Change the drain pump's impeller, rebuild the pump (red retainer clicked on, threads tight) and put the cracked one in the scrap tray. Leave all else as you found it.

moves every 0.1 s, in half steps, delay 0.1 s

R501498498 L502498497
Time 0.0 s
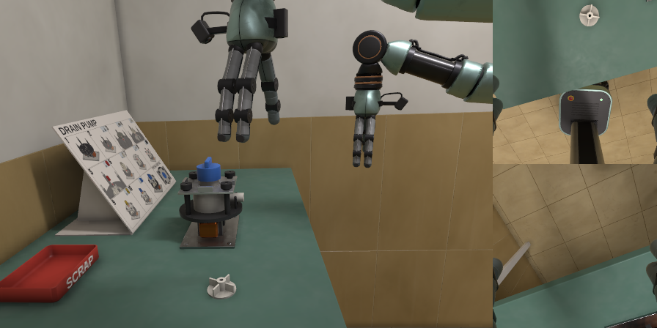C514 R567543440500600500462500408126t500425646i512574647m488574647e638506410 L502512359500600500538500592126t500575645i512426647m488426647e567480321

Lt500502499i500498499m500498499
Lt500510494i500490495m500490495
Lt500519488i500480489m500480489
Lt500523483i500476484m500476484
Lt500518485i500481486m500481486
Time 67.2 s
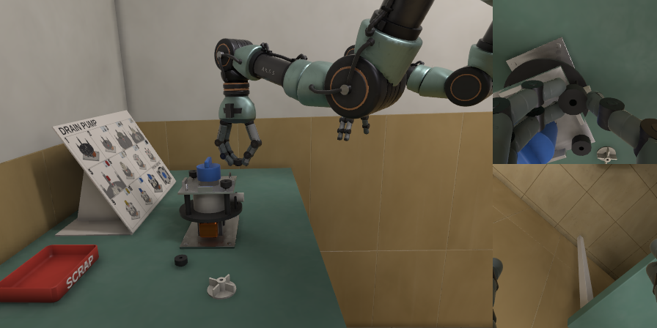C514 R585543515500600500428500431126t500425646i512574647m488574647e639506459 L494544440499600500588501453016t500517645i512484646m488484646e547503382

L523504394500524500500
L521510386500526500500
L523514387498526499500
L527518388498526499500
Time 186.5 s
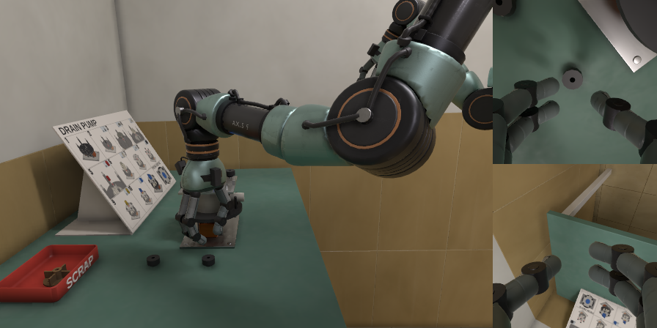C514 R586509508463584540504544410024t500479645i512520646m488520646e642520446 L478570396499600501573500568027t500523646i512478647m488479646e537514341

L501544498
L500546500
L500538500
L503528499
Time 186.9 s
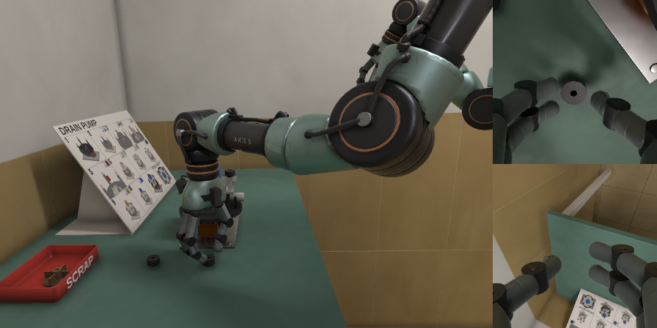C514 R586509508463584540504544410024t500479645i512520646m488520646e642520446 L477579396500600500573500568027t500523646i512478647m488479646e538515344

L503514499
hold
hold
Lt500495500i500505500m500504500
hold
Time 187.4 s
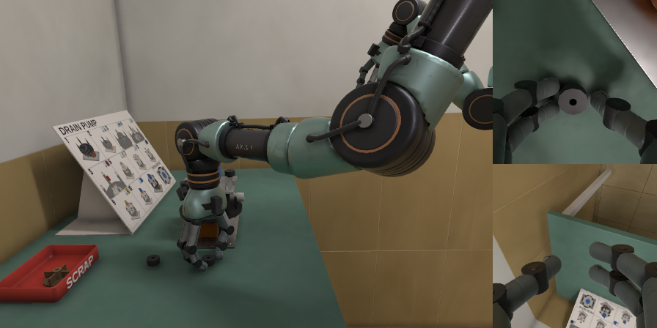C514 R586509508463584540504544410024t500479645i512520646m488520646e642520446 L477582396500600500573500568027t500523646i512478647m488479646e538515345

Lt500495500i500505500m500504500
Lt500495500i500505500m500504500
Lt500499500i500501500m500499500
Lt500493497i500504498m500504498
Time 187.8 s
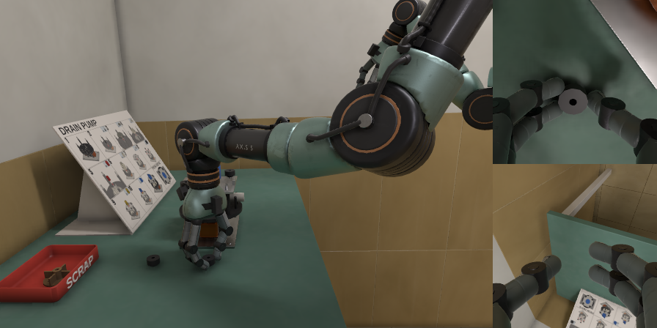C514 R586509508463584540504544410024t500479645i512520646m488520646e642520446 L478582396500600500573500568019t500519646i512483647m488482647e538515345

Lt500487495i500509497m500509497
Lt500483493i500513495m500513496
L503494499t500485493m500512496
L503490499t500485494i500513495m500512496
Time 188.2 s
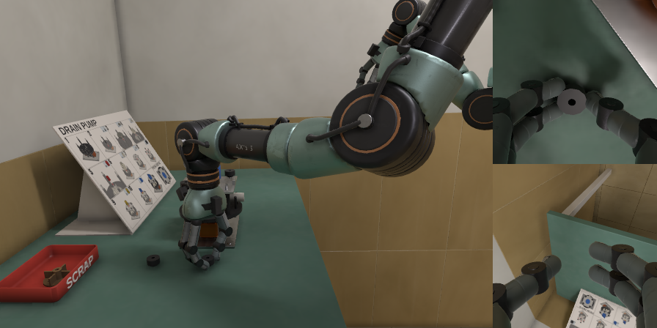C514 R586509508463584540504544410024t500479645i512520646m488520646e642520446 L477582396500600500573500568016t500517645i512483646m488483646e538515345

L503480499
L503466499
L500450500
L501436498
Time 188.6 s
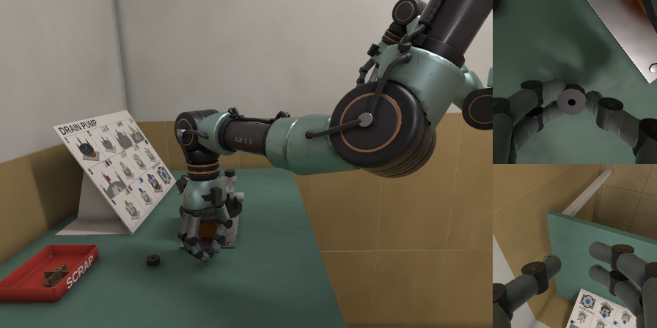C514 R586509508463584540504544410024t500479645i512520646m488520646e642520446 L478577396500600500573500568016t500516645i512483646m488483646e538515344

L503418499503494499500
L503400499503486499500
L506400506502482501500
L510416522502482501500
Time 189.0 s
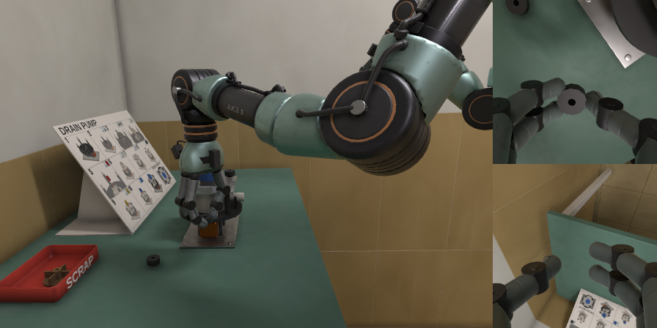C514 R586509508463584540504544410024t500479645i512520646m488520646e642520446 L478558396499600501568500573016t500516645i512483646m488483646e534512339

L518438547503482499500
L526458575503482499500
L531470587502484501500
L533478587503488502500
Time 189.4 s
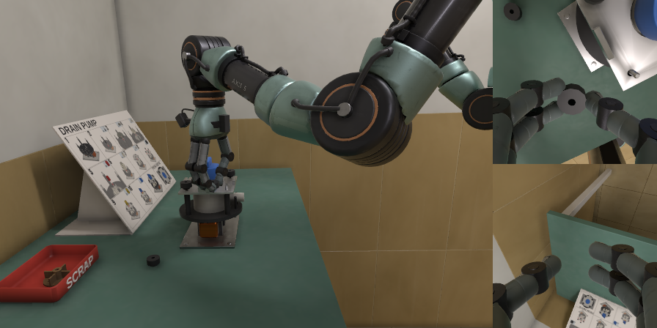C514 R586509508463584540504544410024t500479645i512520646m488520646e642520446 L482546408499600503557498582016t500516645i512483646m488483646e533512348

L526490565500492500500
L516506538495496497500
L509514520495500497500
hold
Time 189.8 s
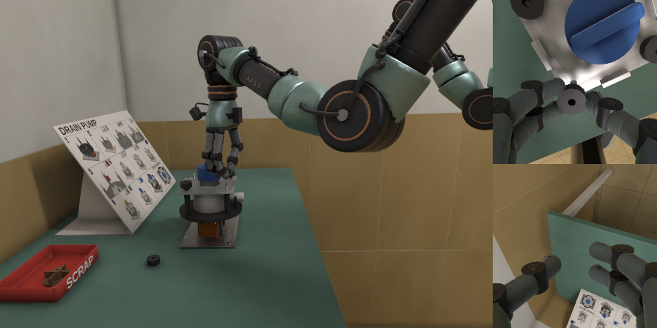C514 R586509508463584540504544410024t500479645i512520646m488520646e642520446 L486545421500600502553499585016t500516645i512484646m488483646e539513365

hold
hold
hold
hold
hold
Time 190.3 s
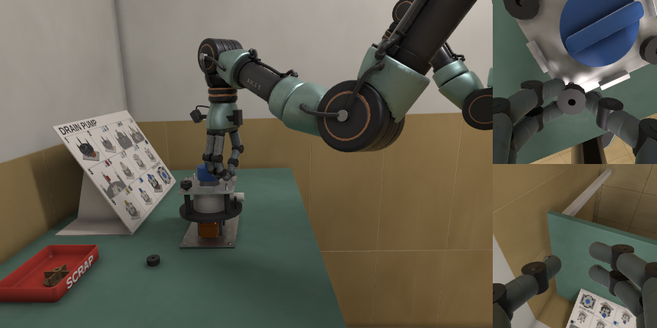C514 R586509508463584540504544410024t500479645i512520646m488520646e642520446 L486546421500600501553499585016t500516645i512484646m488483646e539513366

L499498497
hold
L500498500
hold
L503498499
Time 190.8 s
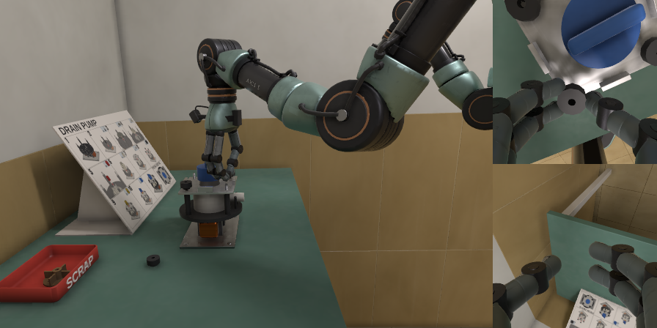C514 R586509508463584540504544410024t500479645i512520646m488520646e642520446 L486546421500600501553499584016t500516645i512484646m488483646e539513366

hold
L503504499498498499500
L504510500
L504510500497500501500
L504510498497502501500
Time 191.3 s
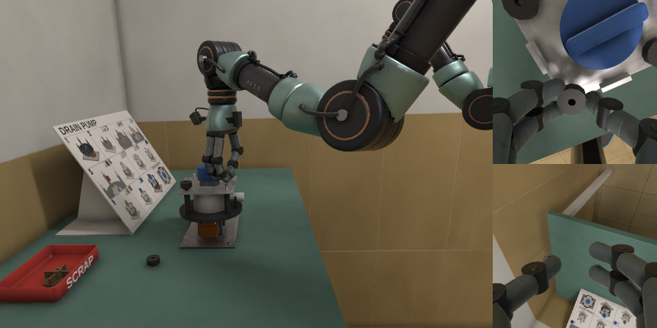C514 R586509508463584540504544410024t500479645i512520646m488520646e642520446 L486547421500600501553499585016t500516645i512484646m488483646e539513367

L503508499500514500500
L503506499500528500500
L502506497500540500500
L504508498500550500500
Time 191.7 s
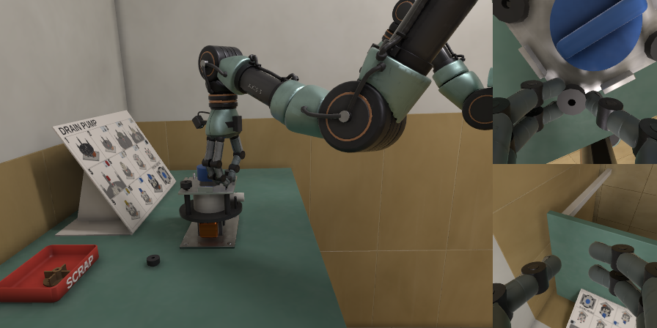C514 R586509508463584540504544410024t500479645i512520646m488520646e642520446 L486550421500600499562501579016t500516645i512483646m488483646e540513367

L503506499502552501500
L503502499502548501500
L504500498500530500500
hold
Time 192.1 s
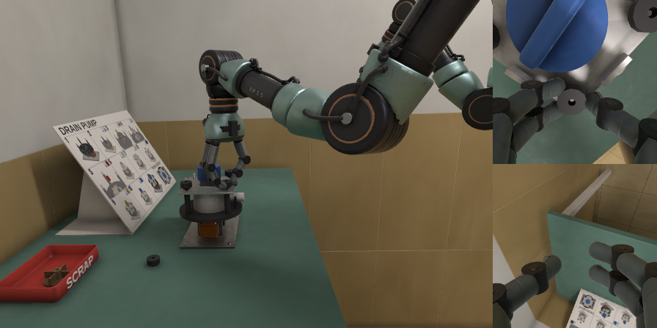C514 R586509508463584540504544410024t500479645i512520646m488520646e642520446 L486551421499600500586501551016t500516645i512483646m488483646e541514366

hold
L503498499t500489496i500510497m500509497
Lt500496499i500504499m500503499
Lt500501500i500499500m500499500
Lt500502500i500498500m500498500
Lt500503500i500497500m500497500
hold
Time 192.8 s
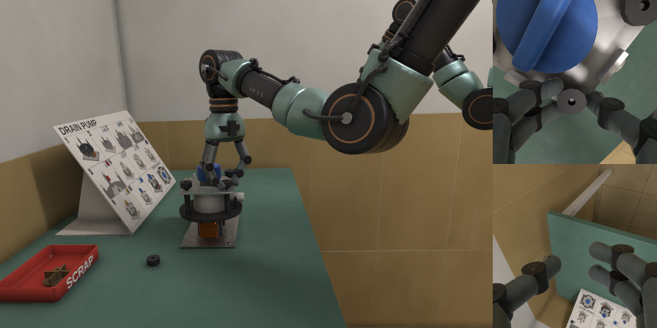C514 R586509508463584540504544410024t500479645i512520646m488520646e642520446 L487551421500600500588501547020t500518645i512481647m488481646e541514366

Lt500502500i500498500m500498500
hold
Lt500501500m500501500
L501492498t500501500m500501500
L501484498t500502500m500500501
L501474498m500499500
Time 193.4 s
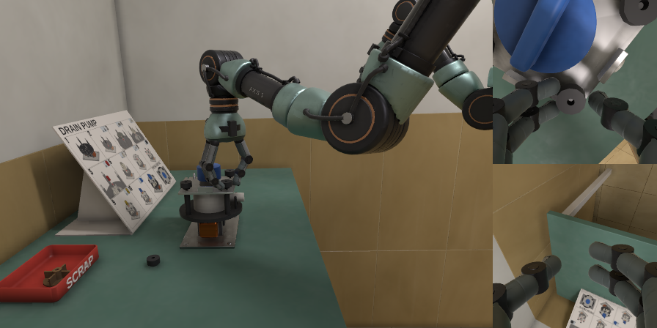C514 R586509508463584540504544410024t500479645i512520646m488520646e642520446 L487551421500600500588500547025t500521646i512479647m488479646e541514366

L501466498
L493462493508500503500
L481466486513500506500
L459478468507496504500
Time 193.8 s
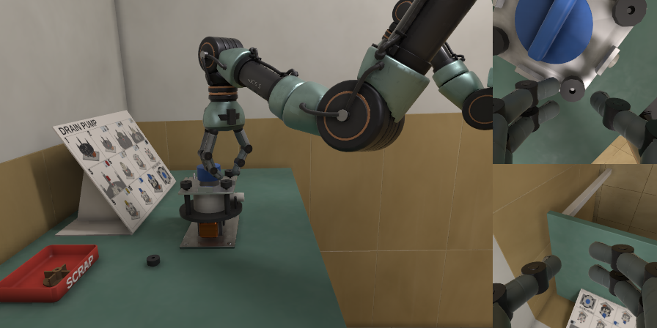C514 R586509508463584540504544410024t500479645i512520646m488520646e642520446 L486544421499600502588500547027t500523646i512479647m488479646e538513365

L437492454500490500500
L421514449498486496500
L414536445498484496500
L426558449497484498500
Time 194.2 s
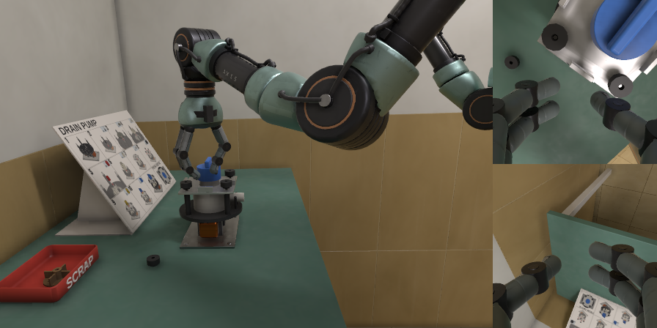C514 R586509508463584540504544410024t500479645i512520646m488520646e642520446 L473543412498600504585500553027t500523646i512479647m488479646e529509357

L437574454497484501500
L443578460497484501500
L446574462497484501500
L459558472497488501500
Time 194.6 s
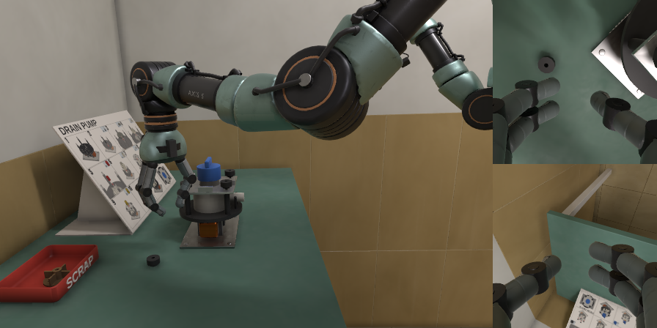C514 R586509508463584540504544410024t500479645i512520646m488520646e642520446 L457559402500600501577499563027t500523646i512479647m488479646e522504355

L472540480497492501500
L487520490
hold
hold
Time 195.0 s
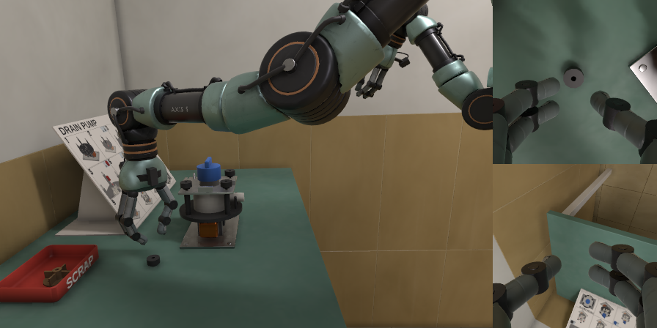C514 R586509508463584540504544410024t500479645i512520646m488520646e642520446 L450569397501600500573499568027t500523646i512479647m488479646e519500358

hold
hold
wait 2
L504496500
hold
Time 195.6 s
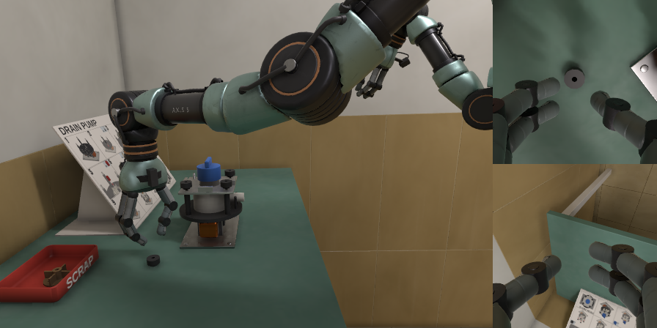C514 R586509508463584540504544410024t500479645i512520646m488520646e642520446 L450569397500600500573500568027t500523646i512479647m488479646e519500358

hold
hold
L502516501
L502534501
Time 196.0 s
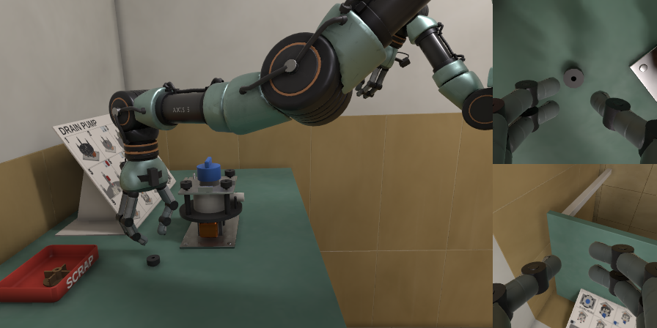C514 R586509508463584540504544410024t500479645i512520646m488520646e642520446 L450569397500600500573500568027t500523646i512479647m488479646e519500358

L504544500
L503544499502500501500
L503540499
L502528501
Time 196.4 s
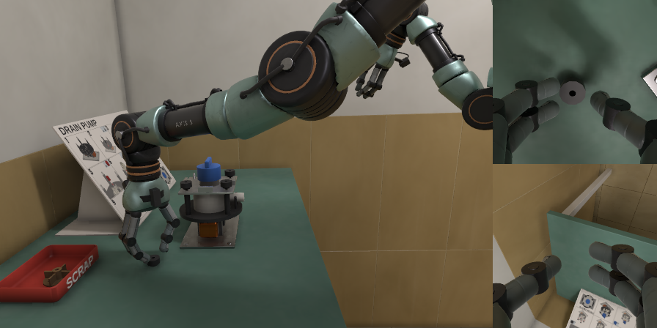C514 R586509508463584540504544410024t500479645i512520646m488520646e642520446 L450579397500600500573500568027t500523646i512479647m488479646e519499361

L503514499
hold
hold
Li500499500
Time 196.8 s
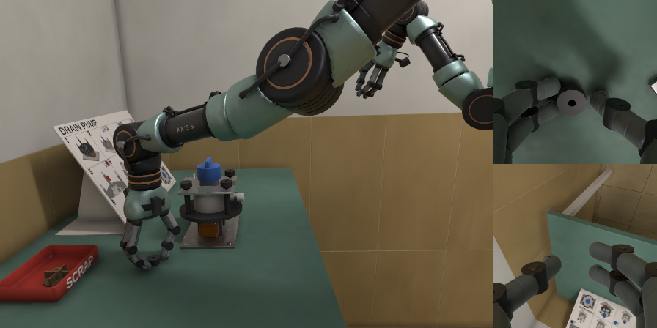C514 R586509508463584540504544410024t500479645i512520646m488520646e642520446 L450582397500600500573500568027t500523646i512479646m488479646e518498364

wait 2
Lt500495500i500504500m500504500
hold
Lt500495500i500505500m500504500
Lt500495500i500505500m500504500
Lt500499500i500505500m500505500
Lt500496498i500502499m500502499
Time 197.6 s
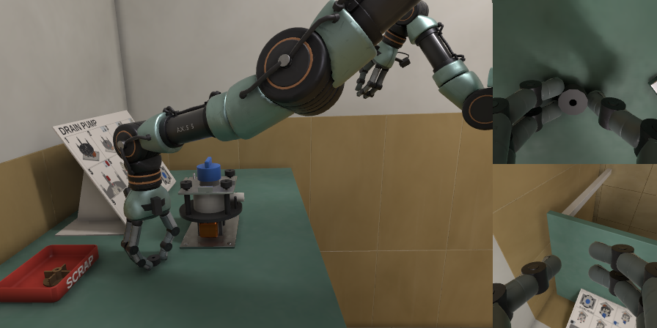C514 R586509508463584540504544410024t500479645i512520646m488520646e642520446 L450582397500600501573500568019t500519646i512483647m488482647e518498364

Lt500490496i500506498m500506498
Lt500483493i500510496m500510496
L503494499t500483493i500511496m500511496
L503490499i500512495m500512495
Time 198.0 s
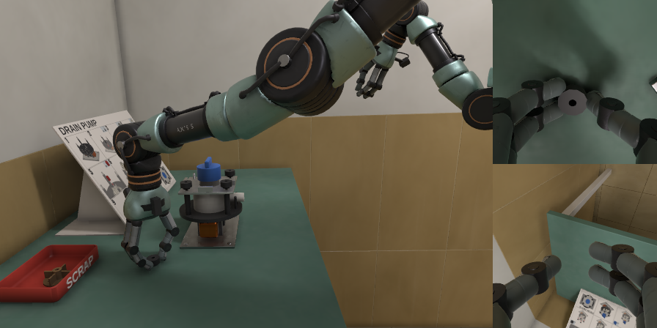C514 R586509508463584540504544410024t500479645i512520646m488520646e642520446 L450582397500600500573500568016t500517645i512484647m488483646e518498364

L503478499
L503464499
L503452499m500512496
L503442499
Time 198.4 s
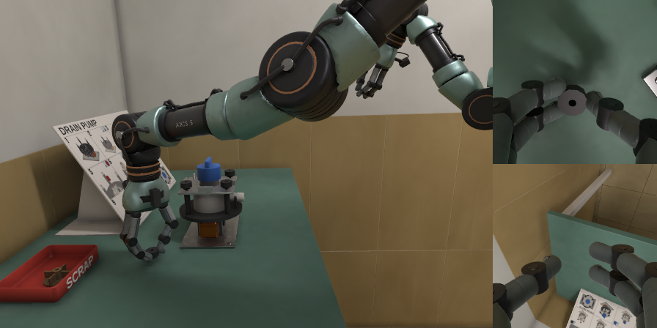C514 R586509508463584540504544410024t500479645i512520646m488520646e642520446 L450577397500600500573500568016t500517645i512484646m488484646e519499361

L503426499500498500500
L503408499500494500500
L504402505500492500500
L503412514500490500500
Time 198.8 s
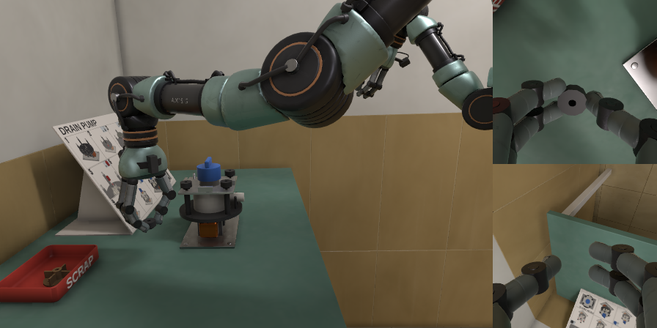C514 R586509508463584540504544410024t500479645i512520646m488520646e642520446 L450560397499600500571500570016t500517645i512484646m488483646e519500356

L506432536500490500500
L508454564498490499500
L509470588498488499500
L510478602500486500500
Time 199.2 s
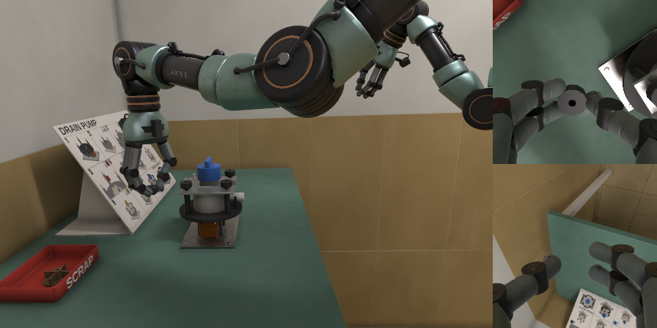C514 R586509508463584540504544410024t500479645i512520646m488520646e642520446 L451547408500600500565500576016t500517645i512484646m488483646e517498361

L512482606500486500500
L515484606500486500500
L521488600502488501500
L529490593502490501500
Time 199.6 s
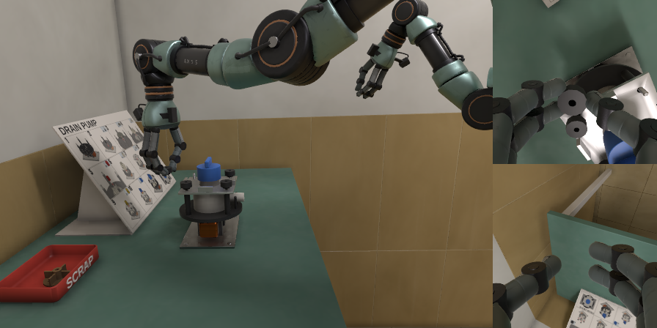C514 R586509508463584540504544410024t500479645i512520646m488520646e642520446 L453544431500600500557500582016t500517645i512484646m488483646e517488381

L539494566499492502500
L551494539
L550502514
L537514502
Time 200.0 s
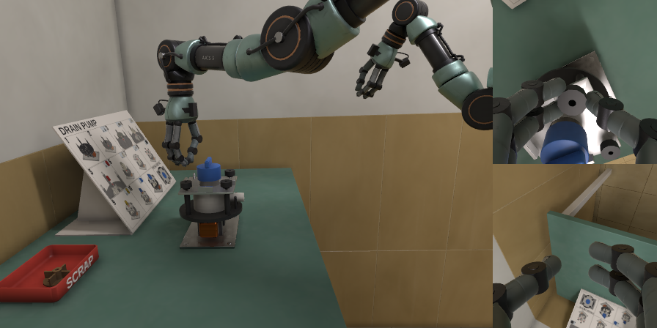C514 R586509508463584540504544410024t500479645i512520646m488520646e642520445 L462543444499600499553501585016t500517645i512484646m488483646e521484391

L518516497
L507510497
hold
hold
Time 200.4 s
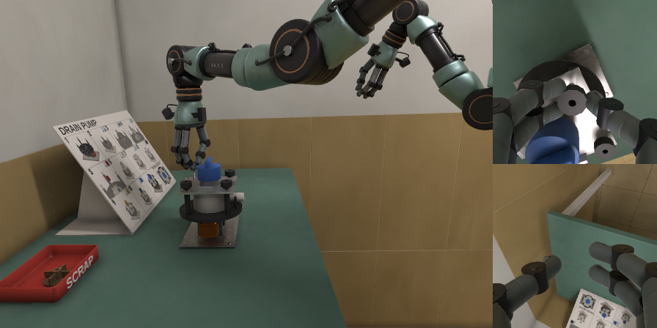C514 R586509508463584540504544410024t500479645i512520646m488520646e642520446 L465546444499600500553501585016t500517645i512484646m488483646e524489391

hold
hold
L504496498
L502496497
L502496497
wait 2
L501504498503500499500
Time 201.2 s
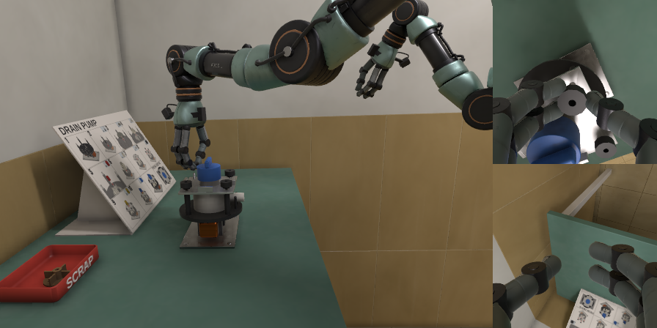C514 R586509508463584540504544410024t500479645i512520646m488520646e642520446 L465546444499600500553501585016t500517645i512484646m488483646e524490390

L501512498
L501512498
L501508498500502500500
L503506499500514500500
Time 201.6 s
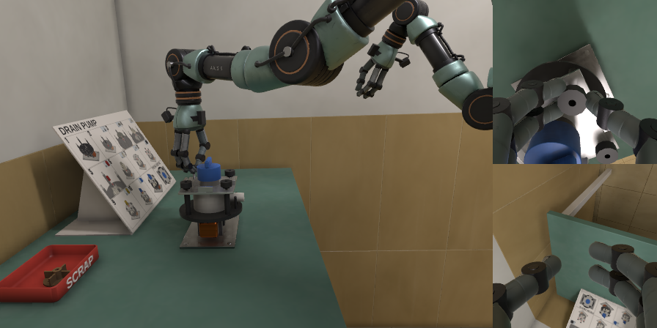C514 R586509508463584540504544410024t500479645i512520646m488520646e642520446 L465548444500600501553499585016t500517645i512484646m488483646e524490390

L504506498500528500500
L504506498500540500500
L504508498500550500500
L503504499500552500500
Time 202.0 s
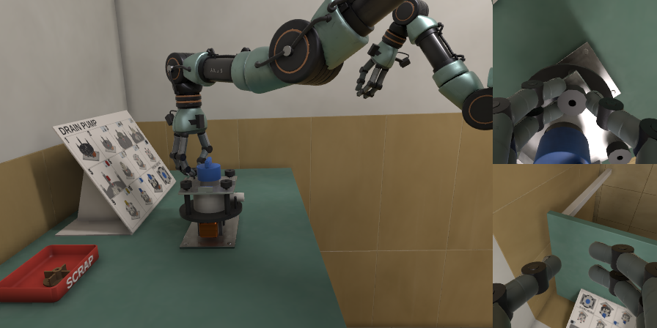C514 R586509508463584540504544410024t500479645i512520646m488520646e642520446 L465550444500600500569499573016t500517645i512484646m488483646e524490390

L504502498502548501500
L503498499502528501500
L503498499500508500500
hold
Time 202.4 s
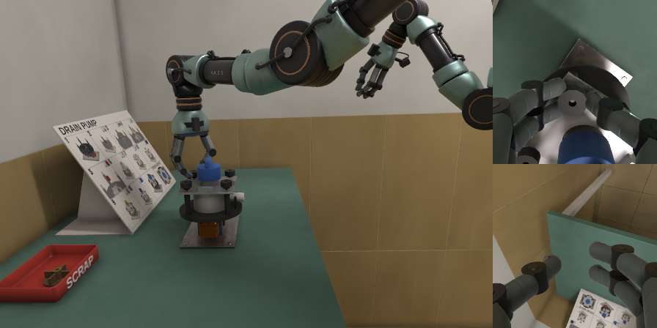C514 R586509508463584540504544410024t500479645i512520646m488520646e642520446 L465551444500600501588499547016t500517645i512484646m488483646e524490390

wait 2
Lt500489496i500509497m500510497
Lt500496499i500503499m500503499
Lt500501500i500499500m500499500
Lt500502500i500498500m500498500
Lt500503500i500497500m500497500
hold
Lm500498500
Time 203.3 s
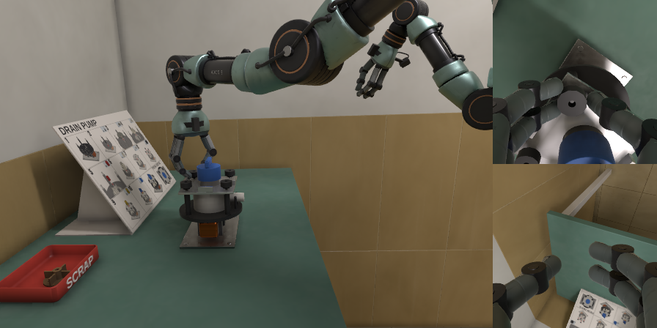C514 R586509508463584540504544410024t500479645i512520646m488520646e642520446 L465552444500600501588499547023t500520645i512481646m488480646e524490390

L502496497
hold
L502490497
L502484497
L502478497t500501500i500499500
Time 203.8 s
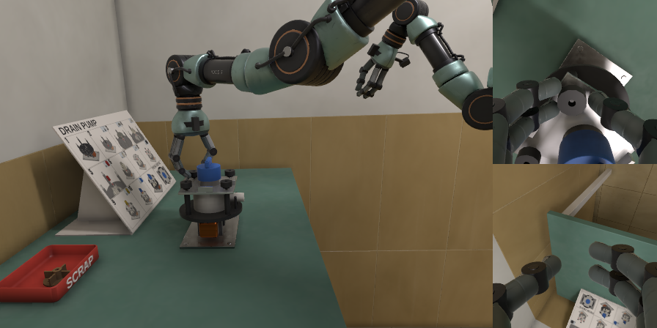C514 R586509508463584540504544410024t500479645i512520646m488520646e642520446 L465551444500600501588499547024t500521645i512480646m488479647e524490390

L504478498
L503484499t500502500
Li500499500
hold
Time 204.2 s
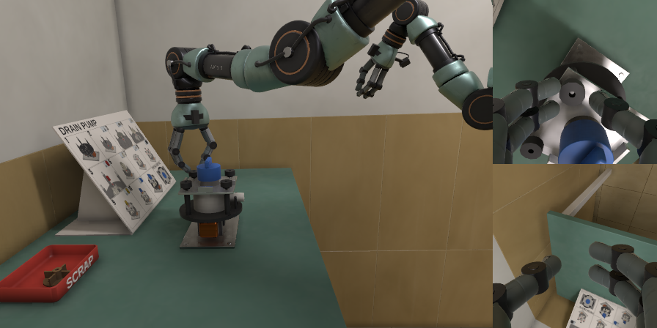C514 R586509508463584540504544410024t500479645i512520646m488520646e642520446 L465547444500600501588499547025t500522645i512479646m488479647e524490390

hold
L501498498500492500500t500504500i500496500m500496500
L502498497500482500500t500512500i500487500m500487500
L502496497500476500500t500520500i500479500m500479500
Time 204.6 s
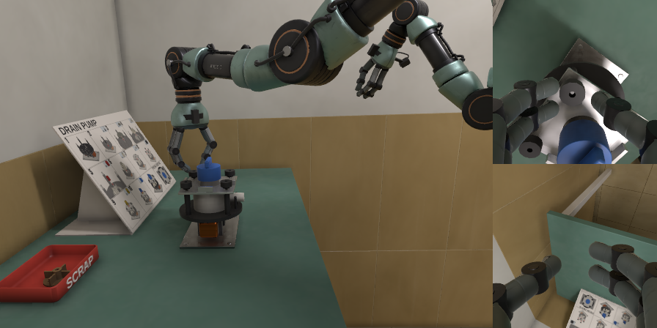C514 R586509508463584540504544410024t500479645i512520646m488520646e642520446 L465547444501600501586499551030t500525645i512477646m488477647e524490390

L505498496500476500500t500525500i500474500m500474500
L505498496500478500500t500527500i500473500m500472500
L505498496500480500500t500526500i500472500m500472500
L503498495500488500500t500527499i500476499m500476499
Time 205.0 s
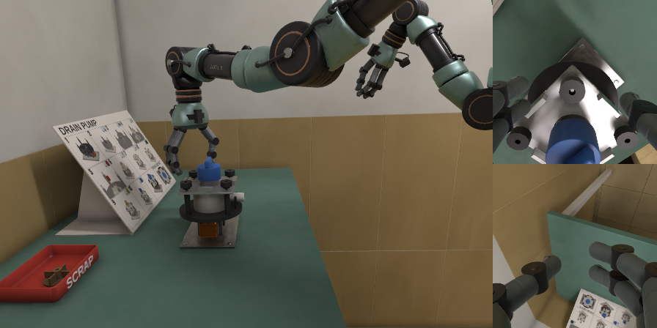C514 R586509508463584540504544410024t500479645i512520646m488520646e642520446 L466547444501600501576499565089t500554646i512448647m488447647e524490390

L504498493t500524496i500474494m500475494
L506496494t500517495
L506496494t500511495
L507498493i500496498
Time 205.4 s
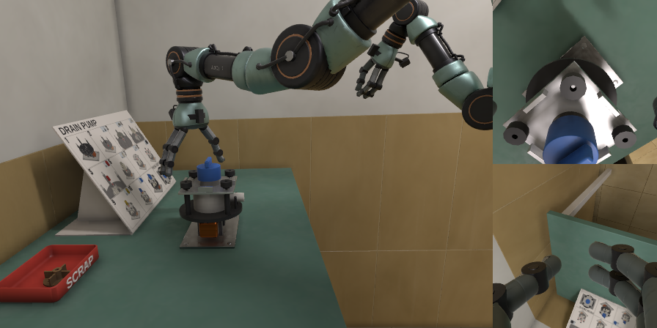C514 R586509508463584540504544410024t500479645i512520646m488520646e642520446 L466547443501600501574499568126t500581643i512420643m488420643e525492389

L507498493t500502498
L507498493t500499500
L507498493t500499500
L508498491
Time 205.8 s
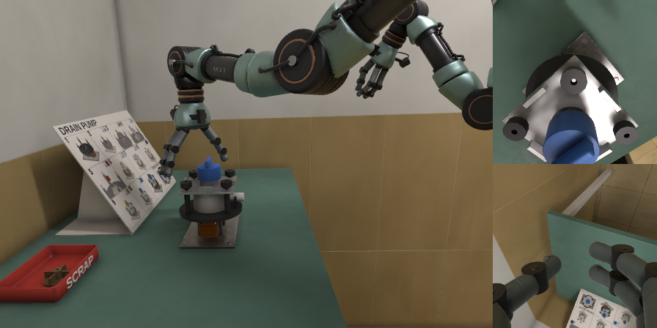C514 R586509508463584540504544410024t500479645i512520646m488520646e642520446 L467547441501600501574499568126t500584640i512418642m488418642e526493387

L508498491
L508498491
L509498489
L509498489
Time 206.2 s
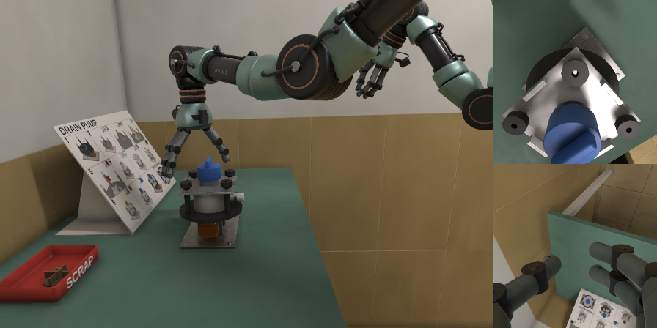C514 R586509508463584540504544410024t500479645i512520646m488520646e642520446 L468547440501600501574499568126t500584640i512417642m488418642e527496386

L511498490
hold
hold
hold
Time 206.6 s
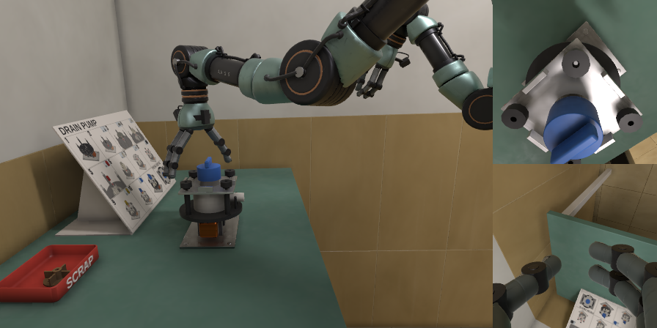C514 R586509508463584540504544410024t500479645i512520646m488520646e642520446 L470547438501600501574499568126t500584640i512417642m488418642e528498384

hold
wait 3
L503510499499498502500
L504522498
L506522494
